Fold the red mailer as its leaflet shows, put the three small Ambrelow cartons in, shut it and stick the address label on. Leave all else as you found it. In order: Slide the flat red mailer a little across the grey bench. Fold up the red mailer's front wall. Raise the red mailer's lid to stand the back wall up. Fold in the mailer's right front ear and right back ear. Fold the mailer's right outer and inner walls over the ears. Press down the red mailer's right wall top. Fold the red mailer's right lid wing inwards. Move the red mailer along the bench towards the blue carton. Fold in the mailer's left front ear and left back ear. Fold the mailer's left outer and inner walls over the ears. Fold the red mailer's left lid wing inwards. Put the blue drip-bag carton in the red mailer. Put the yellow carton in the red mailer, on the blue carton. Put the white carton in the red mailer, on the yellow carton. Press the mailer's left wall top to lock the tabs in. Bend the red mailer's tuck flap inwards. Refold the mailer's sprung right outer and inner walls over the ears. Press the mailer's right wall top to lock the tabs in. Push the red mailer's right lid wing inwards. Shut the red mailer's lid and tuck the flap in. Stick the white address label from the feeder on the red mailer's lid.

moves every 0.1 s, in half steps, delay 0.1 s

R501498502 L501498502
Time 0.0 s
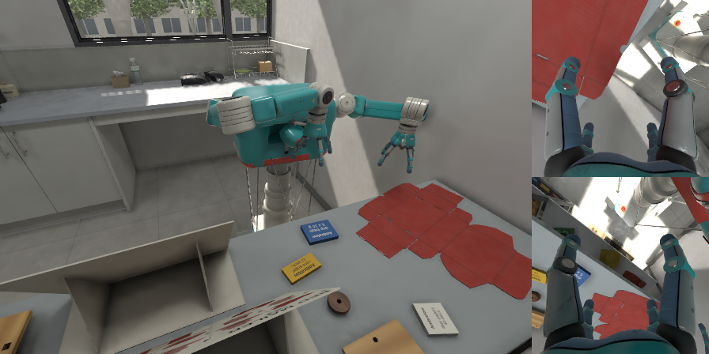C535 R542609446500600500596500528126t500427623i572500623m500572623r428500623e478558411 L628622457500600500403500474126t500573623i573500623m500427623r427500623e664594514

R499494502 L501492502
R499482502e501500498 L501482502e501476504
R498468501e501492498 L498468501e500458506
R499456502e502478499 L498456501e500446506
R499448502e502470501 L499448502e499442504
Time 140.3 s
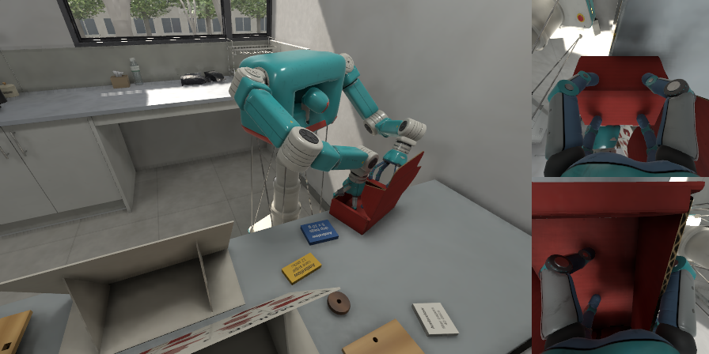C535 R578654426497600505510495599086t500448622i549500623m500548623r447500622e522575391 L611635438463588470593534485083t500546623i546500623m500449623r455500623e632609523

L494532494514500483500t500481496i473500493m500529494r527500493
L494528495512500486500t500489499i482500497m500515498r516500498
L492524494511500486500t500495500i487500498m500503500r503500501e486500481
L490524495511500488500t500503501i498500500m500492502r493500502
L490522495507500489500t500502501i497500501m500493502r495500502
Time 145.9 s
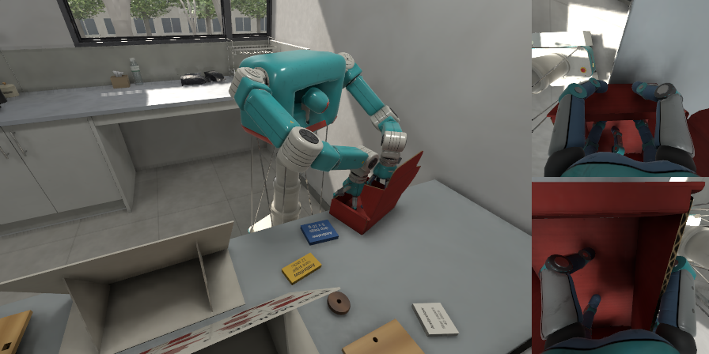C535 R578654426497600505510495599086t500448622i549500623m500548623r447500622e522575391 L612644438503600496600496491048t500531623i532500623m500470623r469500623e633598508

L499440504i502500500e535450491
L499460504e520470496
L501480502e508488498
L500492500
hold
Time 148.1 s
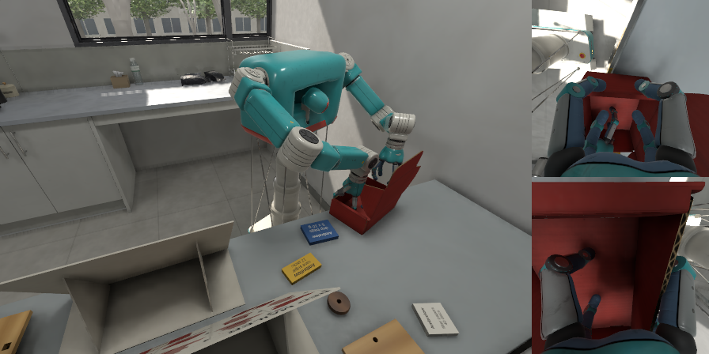C535 R578654426497600505510495599086t500448622i549500623m500548623r447500622e522575391 L614631441494599486600507505056t500535624i535500623m500466623r466500623e635600513

L519494515481472520500
L517496516481472520500
L517496516481474520500
L519496515483474520500
L519496515483474520500
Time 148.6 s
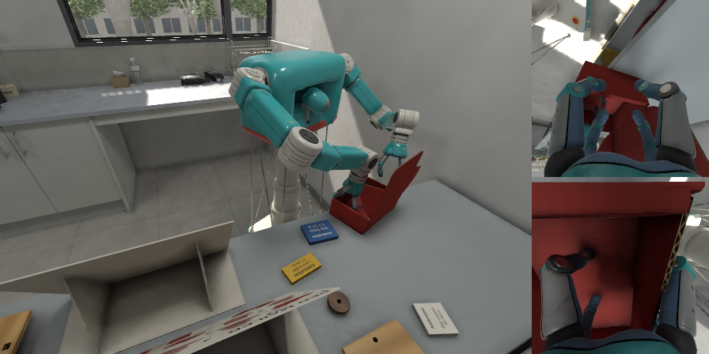C535 R578654426497600505510495599086t500448622i549500623m500548623r447500622e522575391 L619629445482592466592528527056t500535624i535500623m500466623r466500623e639605529

L517496514481472520500
L519496513481472520500
L518496511481474520500
L518498503481474520500
L517500495483472520500
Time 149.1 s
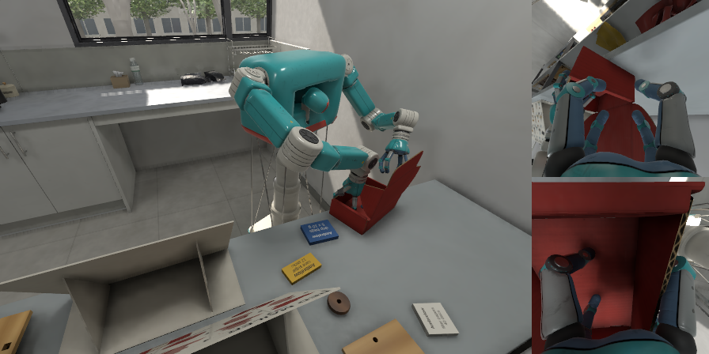C535 R578654426497600505510495599086t500448622i549500623m500548623r447500622e522575391 L623628448476582448578548540056t500535624i535500623m500466623r466500623e635612543

L517500487483474520500
L519500482484476517500
L526502467489482512500
L530502453494490506500
L520500450
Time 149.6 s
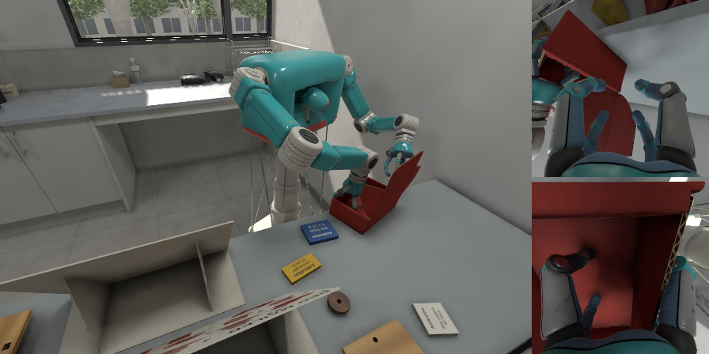C535 R578654426497600505510495599086t500448622i549500623m500548623r447500622e522575391 L629628442478569431558566548056t500535624i535500623m500466623r466500623e629617546

L503500453
L481500466
L468498483
L463498509
L460498527
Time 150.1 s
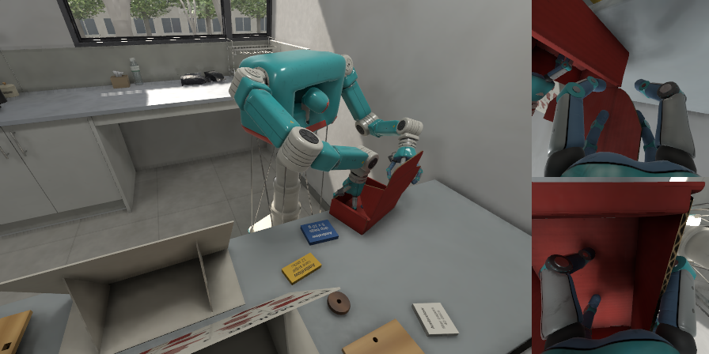C535 R578654426497600505510495599086t500448622i549500623m500548623r447500622e522575391 L626628434478568430557567547056t500535624i535500623m500466623r465500623e628617538

L457500530
L453498523
L446496508r504500499
L444494494r507500499
L446492479r509500499
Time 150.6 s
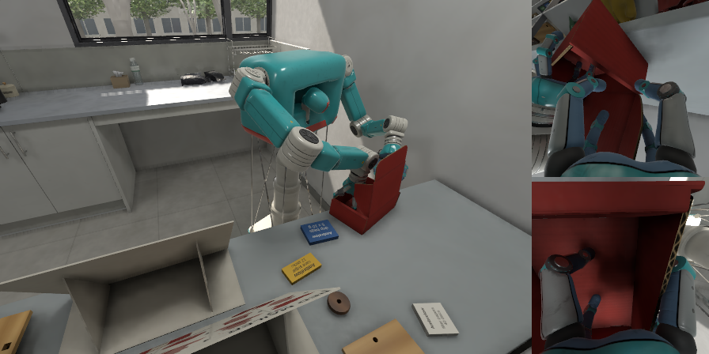C535 R578654426497600505510495599086t500448622i549500623m500548623r447500622e522575391 L615628440479569430557567548056t500535624i535500623m500466623r460500624e623621543

L452490464r509500499
L463490453r510500498
L476494447
L490500445
L500502446
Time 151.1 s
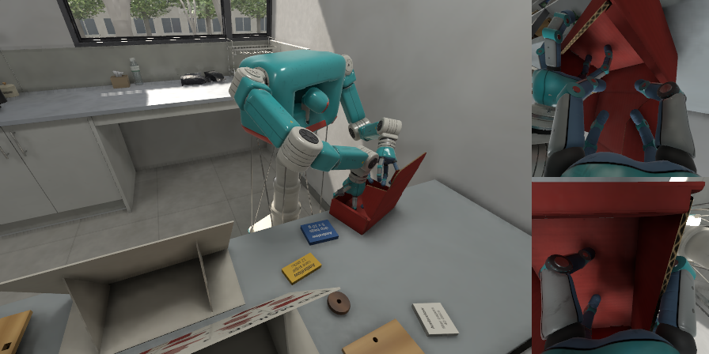C535 R578654426497600505510495599086t500448622i549500623m500548623r447500622e522575391 L606627429478568431557567548056t500535624i535500623m500466623r470500622e619621533

L508504452r498500501
L511506461r497500501
L508504477r495500502
L505500490r494500502
L503500495r493500502
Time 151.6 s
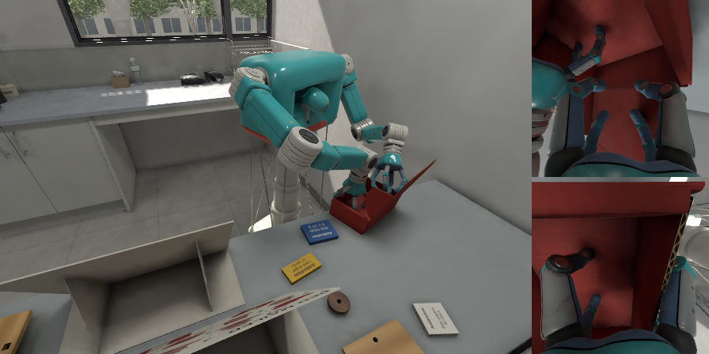C535 R578654426497600505510495599086t500448622i549500623m500548623r447500622e522575391 L607628420478568430557567548056t500535624i535500623m500466623r471500622e618618524

Lr493500501
Lr492500501
Lr492500501
Lr491500501
Lr491500501
Lr490500501
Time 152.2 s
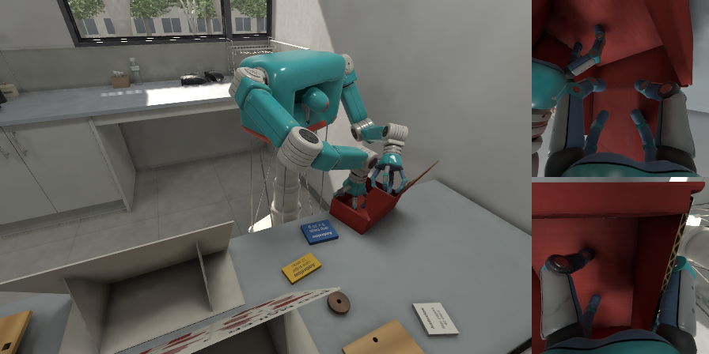C535 R578654426497600505510495599086t500448622i549500623m500548623r447500622e522575391 L607628420478568430557567548056t500535624i535500623m500466623r468500623e618618524

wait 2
Lr490500500
hold
Lr490500500
hold
Lr490500501
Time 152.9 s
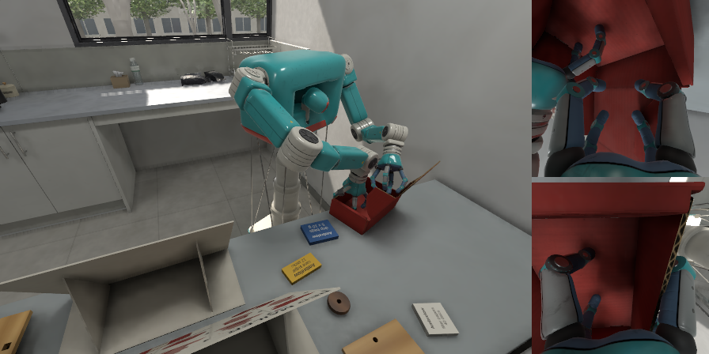C535 R578654426497600505510495599086t500448622i549500623m500548623r447500622e522575391 L607628420478568430557567548056t500535624i535500623m500466623r466500623e618618524

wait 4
L504498499
L502498506
L498498515
L493498531
L492496550r493500501
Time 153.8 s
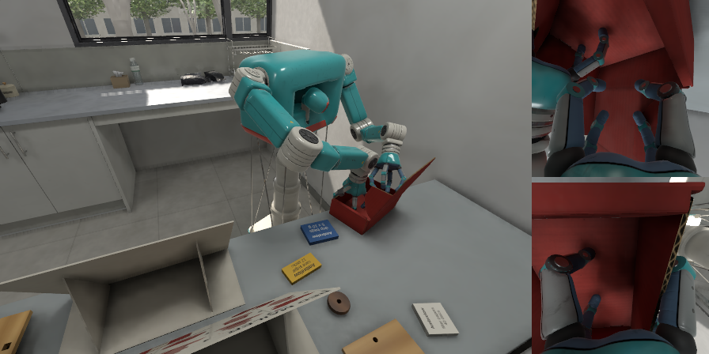C535 R578654426497600505510495599086t500449622i549500623m500548623r447500622e522575391 L606628422478568430557567547056t500535624i535500623m500466623r462500623e618619525

L496498562500500500500r497500501
Rt500503501 L505498565r500500501
R490518501t500501501i502500500m500502500r503500501 L511494572r502500500
R490514501504498505500t500500501i503500500m500504500r501500501 L511488578t500503500i503500500m500497500e513506571
R491506498501498502500t500493501i509500500m500510500r495500501 L505482584502502499500r504500499
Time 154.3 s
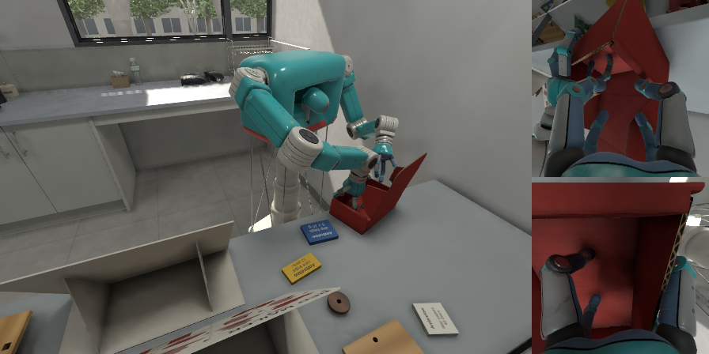C535 R578654426497600505510495599087t500449622i550500623m500549623r447500622e522575391 L607627440478568430557567547056t500535624i535500623m500466623r459500624e618623539

R494496495498500499500t500492501i509500501r494500502 L498480582503506497500t500504500i504500500m500495500r501500499
R505492496498500499500t500491500i508500500r494500501 L496486556510514493500t500505500i506500500m500494500r498500499
R520488498498500499500t500496500i504500500r496500501 L498494528515522487500t500503500i504500500m500496500r498500500
R531490486498500499500t500499500i501500500r499500500 L500498508518526484500t500507500i508500500m500492500r494500500
R536494473t500501500r501500500 L500500506519528482500t500504500i504500500m500496500r497500500
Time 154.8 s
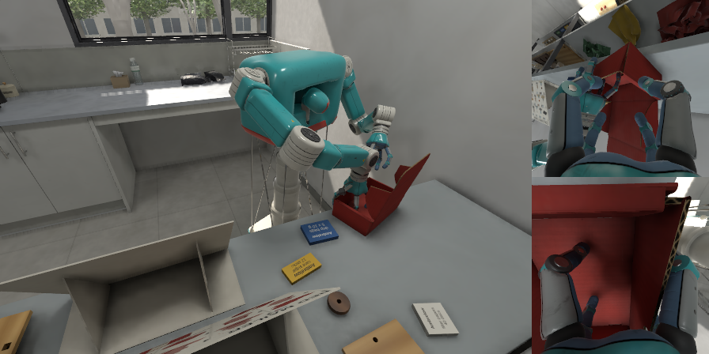C535 R581653425499600502509498600104t500440623i560500623m500558623r440500623e523574391 L606624455476575439568559545068t500541624i541500623m500459623r459500623e624621551

R536496462i499500500 L497500505519528482500t500509500i509500500m500491500r491500500
R534496460 L497502505519528482500t500503500i504500500m500496500r496500500
R525490472 L499502504519528482500t500510500i510500500m500490500r490500500
R511482486499500498500 L499500504519528482500t500504500i504500500m500496500r496500500
R495460504e497472489 L497500505519528482500t500510500i510500500m500489500r489500500
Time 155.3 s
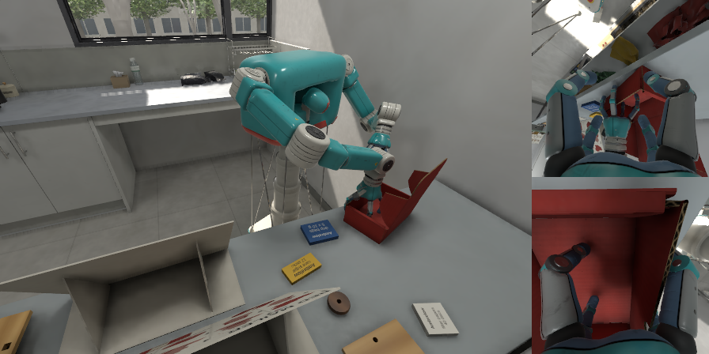C535 R589652417499600501509499600103t500441623i559500623m500558623r441500623e526573393 L606626456477589460586538533089t500551624i551500623m500449623r449500624e633614541

R486436517498500499500 L495500504519528482500t500503500i504500500m500496500r496500500e533458459
R485422519 L497500503519528482500t500510500i511500500m500489500r489500500e546442459
R486422517 L499500504519528480500t500502499i503500499m500498499r497500499e549434460
R490448509500500500500 L497500505518528482500t500510499i510500499m500491499r490500499e542432458
R497476503 L497500505518526482500t500502499i502500499m500498499r498500499e529440458
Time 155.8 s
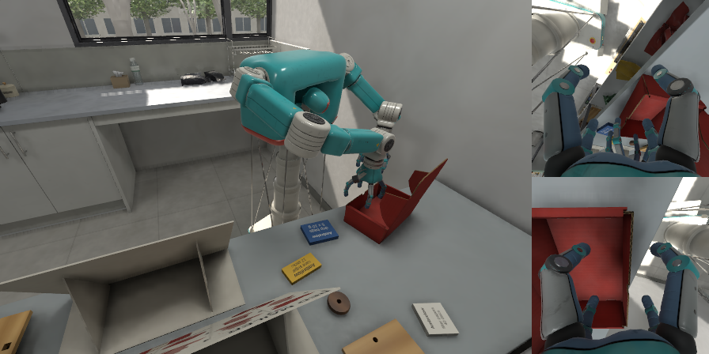C535 R586635420500600500509500600103t500441623i559500623m500558623r441500623e524563389 L606627458486597481598517514107t500560623i560500623m500440623r440500624e643601529

L499502504519526482500t500510500i510500500m500490500r490500500e522442454
L497500505518526482500t500508500i509500500m500491500r491500500e517440453
R499498502 L497500503514522485500m500492500e512450463
L499498502510516491500t500503500
L499498502505508496500
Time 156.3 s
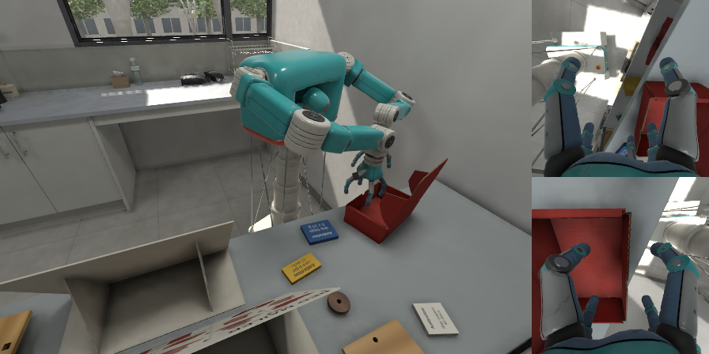C535 R586634420500600500509500600103t500441623i559500623m500558623r441500623e524561389 L606628459498600497600502494126t500572623i572500623m500428623r428500623e649585518

Le503494495
hold
hold
hold
hold
L497498503
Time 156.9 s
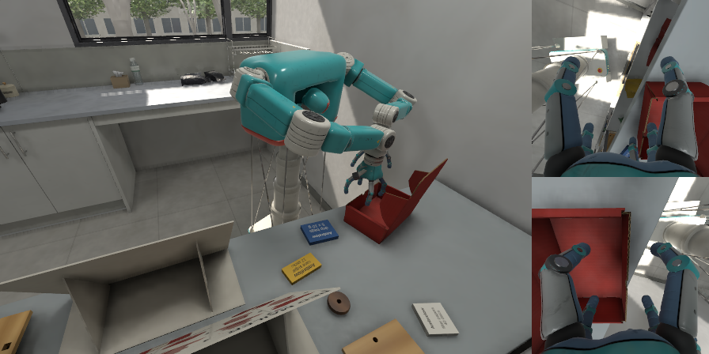C535 R586634420500600500509500600103t500441623i559500623m500558623r441500623e524561389 L606628459500600500600500491126t500573623i573500623m500427623r427500623e650583516

L495496506
hold
hold
hold
R476494484500512500500t500497500i502500500m500503500r497500500
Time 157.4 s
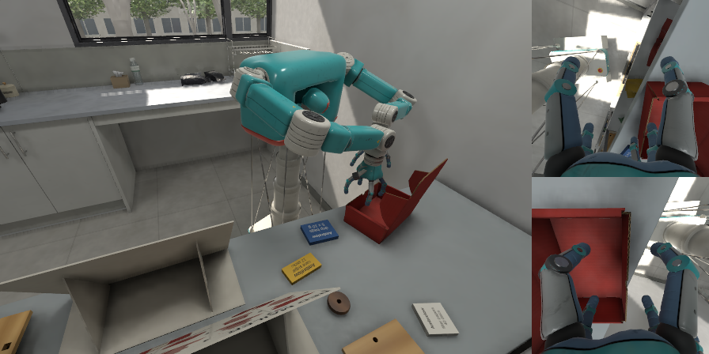C535 R586634420500600500509500600103t500441623i559500623m500558623r441500623e524561389 L605628460500600500600500491126t500573623i573500623m500427623r427500623e650583517

R452492466499526498500t500496500i504500500m500505500r496500500
R436492455499534498500t500496500i504500500r496500500
R432492454500538500500t500497500i503500500m500503500r497500500
R431490452500538500500t500497500i504500500m500503500r496500500
R431490452500538500500i503500500m500503500r497500500
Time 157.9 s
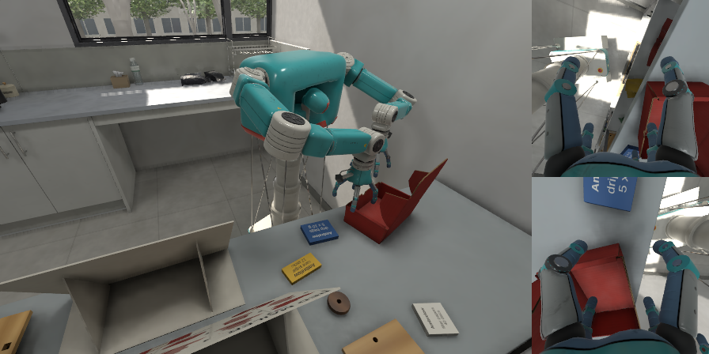C535 R573632410500600500535500594113t500436623i563500623m500563623r437500623e511560382 L605628460500600500600500491126t500573623i573500623m500427623r427500623e650583517

R432496454500538500500t500496500i504500500m500504500r496500500e427484480 L498498501
R432504456500540500500
R432518460501538502500t500496500i504500500m500504500r497500500
R433530464500538500500r497500500
R435534465500536500500t500498500i502500500m500502500
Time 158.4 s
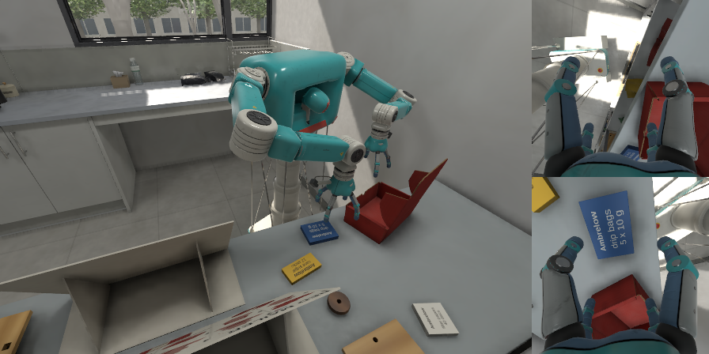C535 R554635399500600500566500575125t500431623i569500623m500569623r431500623e491558377 L605628460500600500600500491126t500573623i573500623m500427623r427500623e650583517

R443530471500532500500
R466518483500520500500
hold
R498498501
hold
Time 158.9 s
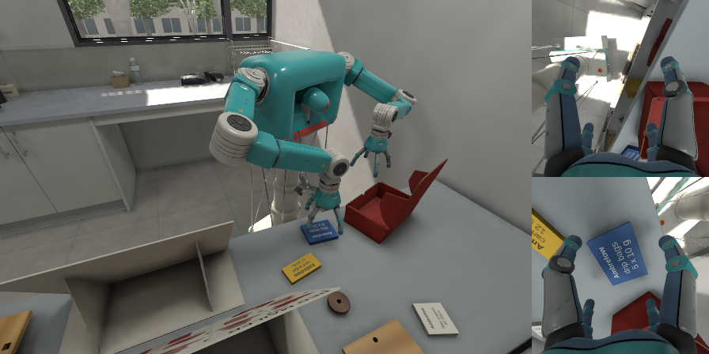C535 R545640394501600500579499561126t500429623i570500623m500570623r429500623e480560377 L605628460500600500600500491126t500573623i573500623m500427623r427500623e650583517

R498500501
R496520499
R492542500
R490554501
R494552500t500502500i499500500m500499500r501500500
R496542501t500506501i493500502m500493502r507500502
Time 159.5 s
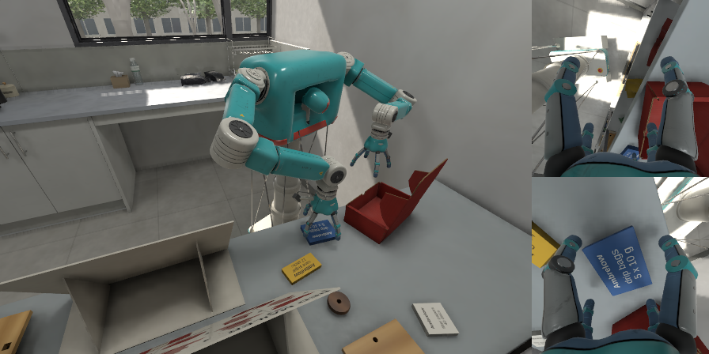C535 R544648393500600500579499562126t500429623i570500623m500570623r429500623e480564378 L605628460500600500600500491126t500573623i573500623m500427623r427500623e650583517

R499526502t500502500i498500500m500498500r502500500
R498512501
Ri502500499m500502499
Rt500499500
Rt500502500i498500500m500498500r502500500
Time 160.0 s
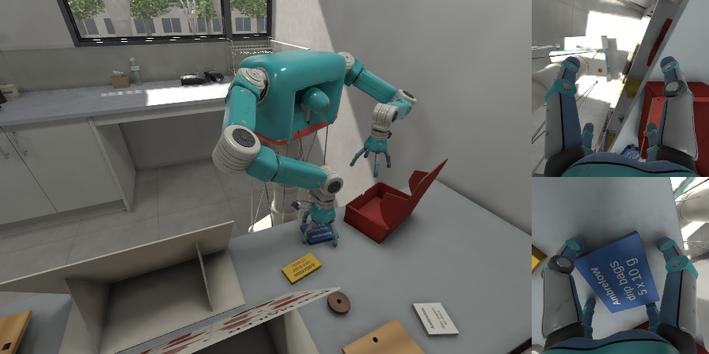C535 R543655393500600500579499562123t500432623i568500623m500568623r432500623e481568378 L605628460500600500600500491126t500573623i573500623m500427623r427500623e650583517

Rt500504501i494500501m500494501r506500501
Rt500509502i487500503m500487503r513500503
Rt500514502i480500503m500480503r520500503
Rt500511501i483500502m500484502r515500502
Rt500506501i492500501m500491501r505500501
Rt500503500i502500499m500495500r494500499
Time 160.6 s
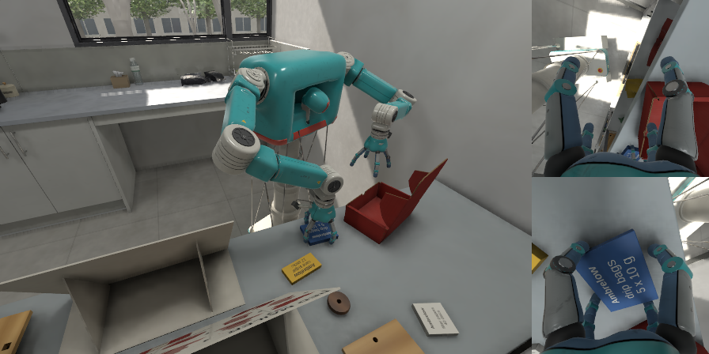C535 R543654393500600501579499562108t500439624i555500625m500560625r448500626e481568378 L605628460500600500600500491126t500573623i573500623m500427623r427500623e650583517

Rt500509501i499500500m500487501r499500500
Rt500506501i502500500m500491501r497500499
Rt500507500i501500499m500490500r504500499
Rt500509500i500500499m499488500r505500499
Rt500514500i493500500m499481500r511500499
Rt500511501i494500501m499484501r507500500
Rt500507501i498500500m498489501r499500500
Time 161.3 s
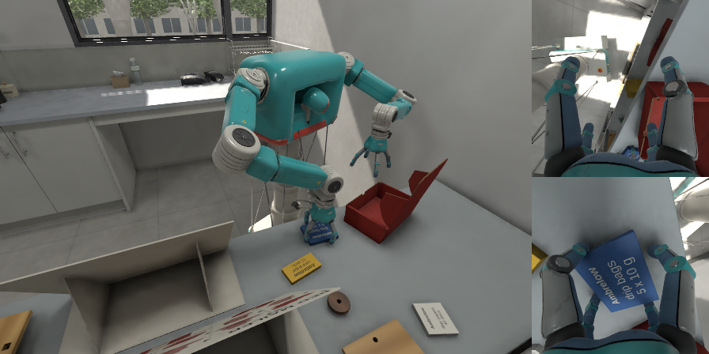C535 R543655393500600501579499562107t500440624i555500624m500560624r449500625e481568378 L605628460500600500600500491126t500573623i573500623m500427623r427500623e650583517

Rt500510501i495500500m498483501r501500500
Rt500512501i495500500m498481501r502500500
Rt500514501i493500501m498478501r505500501
Ri493500501m498478501r506500501
Rt500514501m498477501
Rm498477501
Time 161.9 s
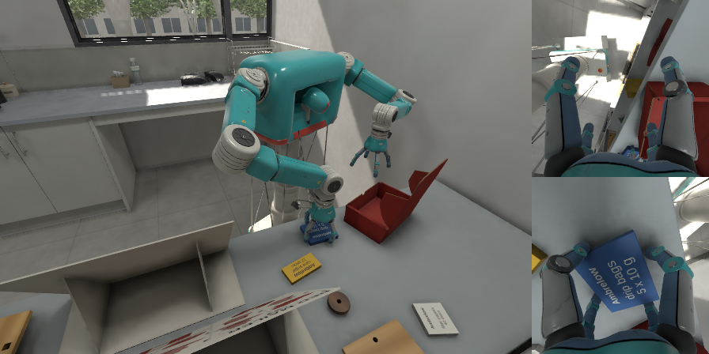C535 R543654393500600501579499562106t500440624i551500624m500560624r451500625e481568378 L605628460500600500600500491126t500573623i573500623m500427623r427500623e650583517

Ri496501500m497478500r506501500
Rm497478501r506501500
Ri497501500m497478501r506501500
Rm497479501r505501500
Rt499514501m496479501r505501500
Rt499514501m496479501r505501500
Rt499514501m496478501r505501500
Rt499514501m496478501r506501500
R498496501t499514501i499501501m495479501r506501500
R498484501t499514501i499501501m495479501r506501500
R505460503498496501500i492500500m497479501r508501500
R510432505498492501500m497478501r507501500e506458492
R522416512500490500500i495500500m497478501r506501500
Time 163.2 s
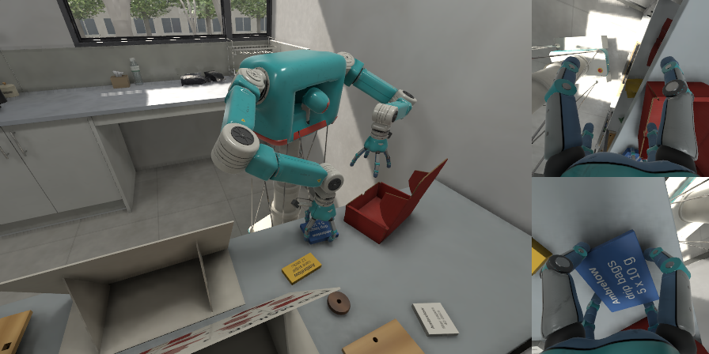C535 R544651393500600500578500562106t500440623i548500625m500560624r452500625e481566378 L605628460500600500600500491126t500573623i573500623m500427623r427500623e650583517

R539416518500486500500i497500500m497478501r506501500
R559430530500482500500m497479501r505501500
R578452543500482500500i496500500m497478501r505501500
R589472552502484499500m497478501r505501500
R589488559500484500500m497478501r505501500
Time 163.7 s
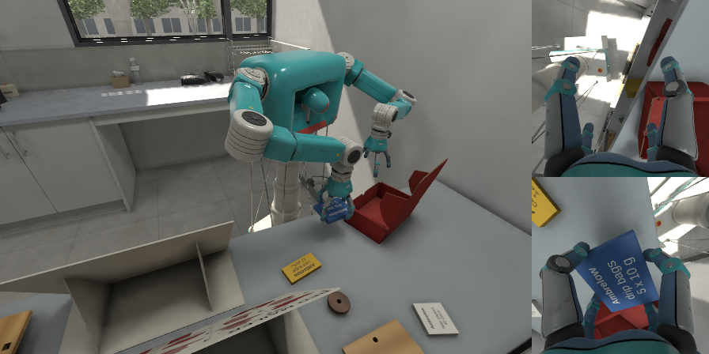C535 R556633400500600500569500572106t500440623i548500625m500560624r452500625e491558377 L605628460500600500600500491126t500573623i573500623m500427623r427500623e650583517

R588494563500482500500m498479501r505502500
R591496565500482500500i495500500m498479501r505502500
R592500549500482500500m498478501r505502500e594508541
R596504527500482500500m498478501r505502500e587508545
R592506508502484499500m498478501r505502500e577510546
